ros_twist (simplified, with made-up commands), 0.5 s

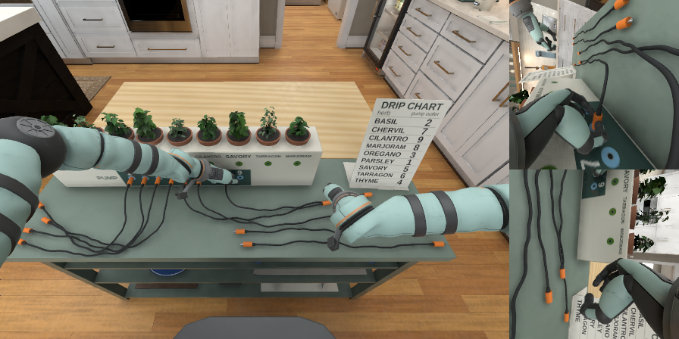R 448 -236 898, 29 -57 -77, 89 45 0, 8, tips 15 25 91, 15 54 92, 5 37 62. L 572 92 828, 54 -6 -84, 11 99 0, 5, tips 18 -27 90, 16 -52 92, 6 -38 53. Base. Head 0 45. Camera 118 -1 1411, 65 0 -76, 0 -100 0

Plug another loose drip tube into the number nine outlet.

right_twist: {linear: {x: -0.001, y: 0.001, z: 0.001}, angular: {x: 0.00, y: 0.00, z: 0.00}}
right_gripper: {position: 0.009}
right_thumb: {thumb_x: 0.000, thumb_y: 0.000, thumb_z: 0.000}
right_index: {index_x: 0.000, index_y: 0.000, index_z: 0.000}
right_middle: {middle_x: 0.000, middle_y: 0.000, middle_z: 0.000}
left_twist: {linear: {x: -0.067, y: -0.008, z: 0.039}, angular: {x: 0.04, y: -0.04, z: 0.61}}
left_gripper: {position: 0.007}
left_thumb: {thumb_x: -0.004, thumb_y: 0.002, thumb_z: 0.001}
left_index: {index_x: -0.001, index_y: -0.004, index_z: 0.001}
left_middle: {middle_x: 0.000, middle_y: 0.004, middle_z: 0.012}
cmd_vel: {linear: {x: 0.000, y: 0.000}, angular: {z: 0.000}}
head: {pan: 0.00, tilt: 0.00}
